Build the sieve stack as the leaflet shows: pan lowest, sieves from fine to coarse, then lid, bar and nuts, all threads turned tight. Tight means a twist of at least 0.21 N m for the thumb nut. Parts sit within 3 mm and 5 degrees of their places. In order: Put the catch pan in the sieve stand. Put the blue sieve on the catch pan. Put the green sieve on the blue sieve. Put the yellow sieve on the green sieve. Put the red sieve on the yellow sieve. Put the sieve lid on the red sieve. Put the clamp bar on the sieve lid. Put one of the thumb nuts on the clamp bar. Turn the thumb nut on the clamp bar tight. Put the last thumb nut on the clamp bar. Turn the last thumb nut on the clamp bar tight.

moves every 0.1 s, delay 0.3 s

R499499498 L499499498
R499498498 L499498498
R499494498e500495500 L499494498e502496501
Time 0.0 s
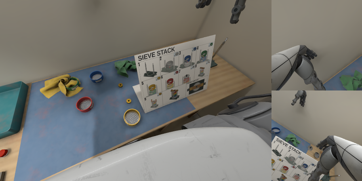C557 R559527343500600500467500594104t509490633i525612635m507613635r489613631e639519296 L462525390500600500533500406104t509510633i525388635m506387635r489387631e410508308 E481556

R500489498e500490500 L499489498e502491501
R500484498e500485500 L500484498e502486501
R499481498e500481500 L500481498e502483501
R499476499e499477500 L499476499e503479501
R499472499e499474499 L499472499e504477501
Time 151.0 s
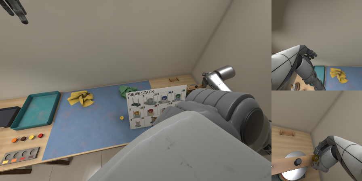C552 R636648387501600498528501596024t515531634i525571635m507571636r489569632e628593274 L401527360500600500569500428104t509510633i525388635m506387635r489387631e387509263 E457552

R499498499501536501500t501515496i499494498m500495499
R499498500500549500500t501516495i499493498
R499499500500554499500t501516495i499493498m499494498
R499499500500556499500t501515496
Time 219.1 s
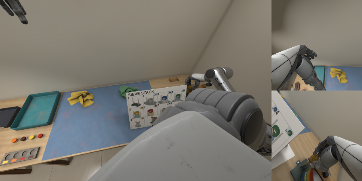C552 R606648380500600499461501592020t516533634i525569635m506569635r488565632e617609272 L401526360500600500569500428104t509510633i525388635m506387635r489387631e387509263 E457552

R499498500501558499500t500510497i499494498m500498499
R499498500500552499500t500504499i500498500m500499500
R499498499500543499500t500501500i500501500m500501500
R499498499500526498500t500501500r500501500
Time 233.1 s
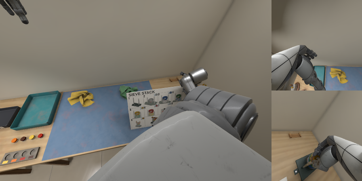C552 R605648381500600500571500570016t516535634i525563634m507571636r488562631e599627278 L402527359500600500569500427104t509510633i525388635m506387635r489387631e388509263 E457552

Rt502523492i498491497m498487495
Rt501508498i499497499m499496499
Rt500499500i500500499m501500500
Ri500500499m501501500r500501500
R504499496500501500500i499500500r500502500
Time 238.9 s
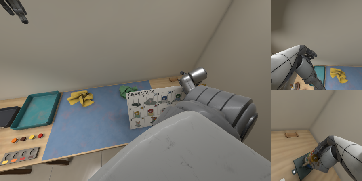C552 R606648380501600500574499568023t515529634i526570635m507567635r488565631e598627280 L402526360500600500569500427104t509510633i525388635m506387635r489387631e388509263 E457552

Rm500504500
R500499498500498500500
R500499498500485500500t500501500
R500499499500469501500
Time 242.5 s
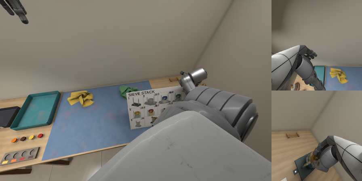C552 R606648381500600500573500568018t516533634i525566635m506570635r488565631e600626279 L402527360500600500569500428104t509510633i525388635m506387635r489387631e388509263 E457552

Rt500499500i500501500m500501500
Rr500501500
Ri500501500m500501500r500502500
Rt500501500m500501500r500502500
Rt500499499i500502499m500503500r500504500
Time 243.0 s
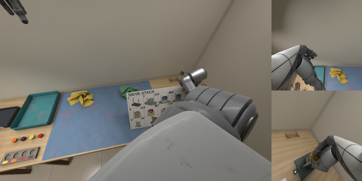C552 R606648381500600500574500568022t515530634i526568635m506570635r488565631e600626279 L402526359500600500569500427104t509510633i525388635m507387635r489387631e388509263 E457552

Rt499496499i499506499m500505500r500507500
Ri499506500m500503500r500507500
Rt500498500i499503500r500505500
Rt500500501i500500501
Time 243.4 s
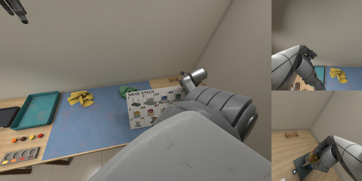C552 R606648381500600500574500568026t515529634i526570635m506573635r488569631e600626280 L402526360500600500569500428104t509510633i525388635m506387635r489387631e387509263 E457552

hold
R500497498
R500491499
R500486499
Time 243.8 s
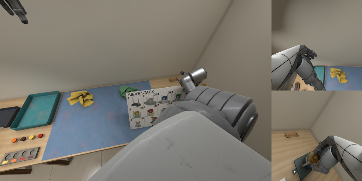C552 R606648380500600500574500568032t515526634i525575635m506575635r488575631e600626279 L402526360500600500569500427104t509510633i525388635m506387635r489387631e388509263 E457552

R501484499500498500500
R503484498500496500500t500499500i500502500m500501500r500502500
R512484498500493500500t500498500
R522484499500489500500m500502500
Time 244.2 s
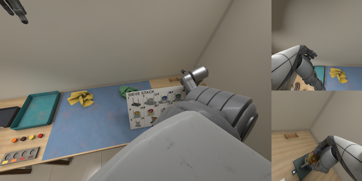C552 R606644381500600500573500568032t515526634i525574636m506575635r488575631e601625281 L402526360500600500569500428104t509510633i525388635m506387635r489387631e388509263 E457552

R532487501500485500500m500501500
R539490503500483500500
R542495505501482500500
R541499506501482500500
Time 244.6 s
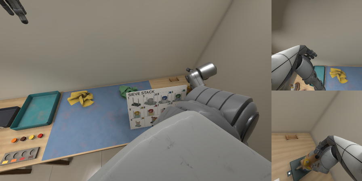C552 R614638381500600499562500578035t514525634i525576636m506577635r488577631e608618278 L402526360500600500569500427104t509510633i525388635m506387635r489387631e388509263 E457552

R538504507501483500500
R533507507501485500500
R524509505501488500500
R514510503501492500500
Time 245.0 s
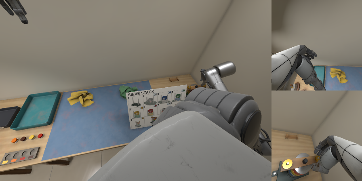C552 R630638384500600499541501591036t514525634i525576636m506577635r488577631e617608275 L401526360500600500569500427104t509510633i525388635m506387635r489387631e387509263 E457552

R506512500501496500500
R501514499
R499513498
R499511498
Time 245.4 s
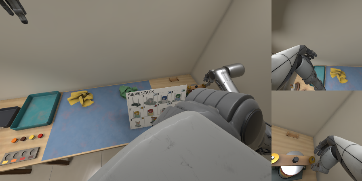C552 R637643386500600499528501596036t514525634i525576636m506577635r488577631e620605275 L401526360500600500569500427104t509510633i525388635m506387635r489387631e387509263 E457552

R500506498
hold
hold
hold
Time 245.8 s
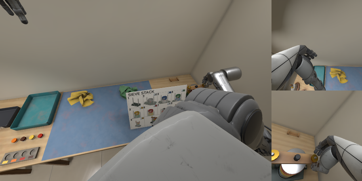C552 R637647386500600500528500596036t514525634i525576636m506577635r488577631e618607275 L401526360500600500569500428104t509510633i525388635m506387635r489387631e387509263 E457552

R500500499t501504500i500495500m500497500r500497500
Rt501505500i500494500m500496500r500496500
R500500499t501505500i500494500m500496500r500496500
Rt501504500i500498499m500496500r500496500
Rt501504500i500499499m500496500r500496500
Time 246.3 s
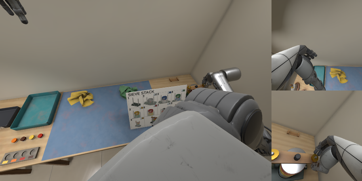C552 R637648386500600500528500596029t515528634i525573636m506574635r488574631e618607275 L401526360500600500569500427104t509510633i525388635m506387635r489387631e387509263 E457552

Rt501504500m500496500r500496500
R500499498500504500500t500499500m500495500r500496500
R500499499500509500500t500505498i499496499m500499499r500496500
R500499499500515500500t502518494i499489497m500496498
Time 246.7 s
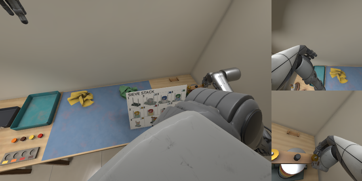C552 R637648386500600500529500596023t515532634i525572635m506570635r488569631e618608275 L401526360500600500569500427104t509510633i525388635m506387635r489387631e387509263 E457552

R500499498500520500500t503529489i498484495m500493496
R499498499501522500500t503531488i498483495m500492497
R499498500501522499500t503529488i497483494
R499498500500522499500t503529488
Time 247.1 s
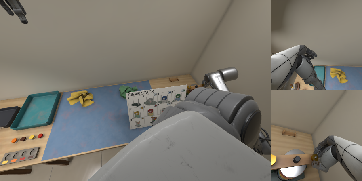C552 R637648386500600500546500589019t516534633i526570635m506568634r488565631e614612277 L401526360500600500569500428104t509510633i525388635m506387635r489387631e387509263 E457552

R500498500500522500500t503529488
R501499499500523500500t503529488e487510519
R502499499500523499500t503529488m499491496
R502499499499522499500t503529488
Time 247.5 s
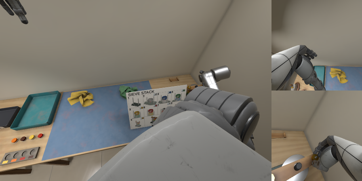C552 R637648386500600500568500573019t516535633i525570635m507569635r488565631e609617280 L401526360500600500569500428104t509510633i525388635m506387635r489387631e388509263 E457552

R502499498499523500500t503530488i498485495
R502499498500523500500t503530488m500491497
R501499499500523499500t503530488i497484495m500493498
R501498500500523499500t503530488m500495499
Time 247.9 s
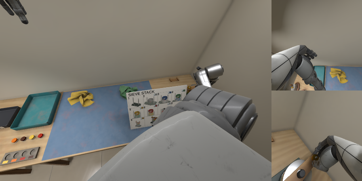C552 R637648386500600500589500546019t516534634i526570635m506568634r488565631e603622289 L402526360500600500569500428104t509510633i525388635m506387635r489387631e388509263 E457552

R501499501500523500500t503530488i497483494
R501499501499523500500t503530488
R502499500499521500500t503530488e490499525
R502499499500514499500t503530488m501494497
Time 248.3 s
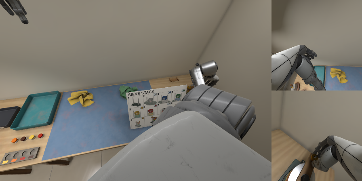C552 R637648386500600501599500517018t516534634i526570635m506567634r488565631e596625298 L402526360500600500569500428104t509510633i525388635m506387635r489387631e388509263 E457552

Rt503530488
Rt503530488
Rt503530488
Rt502523491i497488496m500496498
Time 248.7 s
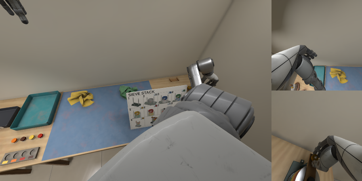C552 R637648386500600500600500497018t516534634i526569635m507567634r488565631e594625304 L402526359500600500569500427104t509510633i525388635m506387635r489387631e388509263 E457552

Rt500508498i499496499m500499500
R502498499t500499500i501500500m500501500
Ri501501500r500501500
Rm500501500r500502500
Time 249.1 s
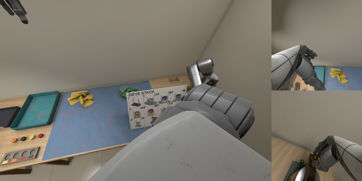C552 R637648386500600500600500497019t516533634i525569635m507567634r488565631e594625304 L402526359500600500569500428104t509510633i525388635m506387635r489387631e388509263 E457552

Rt500501499i500502500m500502500r500502500
Rt500499499i500504500m500503500r500504500
Rt499497499i499505500m500504500r500507500
R500499499t499497500i499503500m500504501r500507500
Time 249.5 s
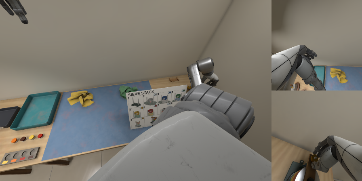C552 R637648386501600500600499496024t515529634i526571635m507569634r488567631e593625304 L402526359500600500569500427104t509510633i525388635m506387635r489387631e387509263 E457552

Ri499500501
Rm500502501
Ri499500500
R500497498t500501500
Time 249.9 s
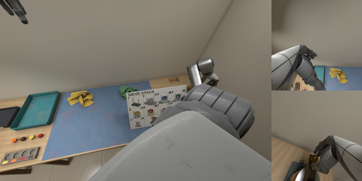C552 R637648386501600500600499496031t515527634i526575635m507573635r488574631e593625304 L402526359500600500569500427104t509510633i525388635m506387635r489387631e387509263 E457552

R500492498
R500486499
R500485498500498500500
R500485496500496500500t500498500i500502500m500503500r500503500
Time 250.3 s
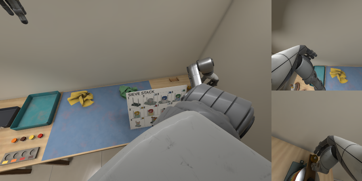C552 R637647386501600500600499496032t515527634i524575635m507574635r488575631e594625304 L402526359500600500569500427104t509510633i525388635m506387635r489387631e387509263 E457552

R501485488500492500500t499494500i500506500m500506500r500506500
R502482479500488500500t498491500i500509500m500509500r501509500
R504481466500485501500t498490500i500510500m500510500r501510500e516498463
R505480457500484501500t499492500i500508500m500508500r500508500e517498454
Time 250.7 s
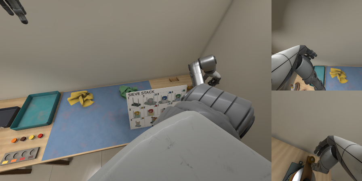C552 R637641384501600500600499502037t514524634i524577635m507577635r488578631e596624303 L402526359500600500569500427104t509510633i525388635m506387635r489387631e387509263 E457552

R505480452500485500500e514498451
R505479452500487500500e511497453
R504477457499488501500e510493460
R504477465499490501500e509492469
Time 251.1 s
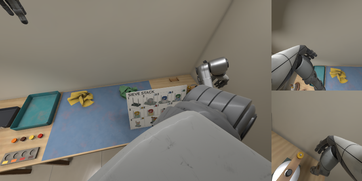C552 R639635372501600500598499521057t513515634i525588635m507588635r489588631e600624290 L402526359500600500569500427104t509510633i525388635m506387635r489387631e387509263 E457552

R504480477500493500500e508492482
R503486486500496500500
R501492494
R501496497
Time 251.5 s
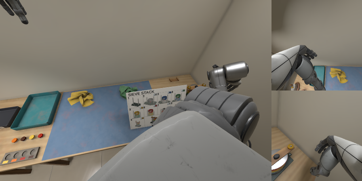C552 R641625356501600500593499537059t513513634i525589635m507588635r488589631e605621271 L401527360500600500569500428104t509510633i525388635m506387635r489387631e387509264 E457552

hold
hold
hold
hold
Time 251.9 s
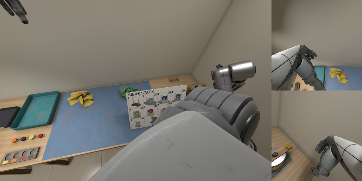C552 R641623354501600500592499539059t513513634i525589635m507588635r488589631e606620270 L402526360500600500569500427104t509510633i525388635m506387635r489387631e387509263 E457552

hold
hold
hold
hold
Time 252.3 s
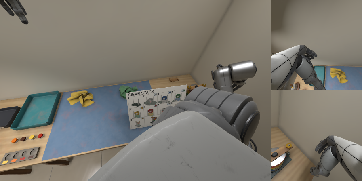C552 R641623354501600500592499539059t513513634i525589635m507588635r488589631e606620270 L401526360500600500569500427104t509510633i525388635m506387635r489387631e387509263 E457552

hold
hold
hold
hold
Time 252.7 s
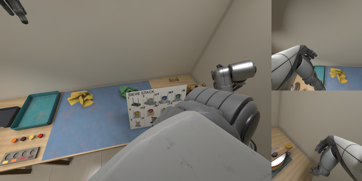C552 R641623354501600500592499539059t513513634i525589635m507588635r488589631e606620270 L401526360500600500569500428104t509510633i525388635m506387635r489387631e387509263 E457552

done
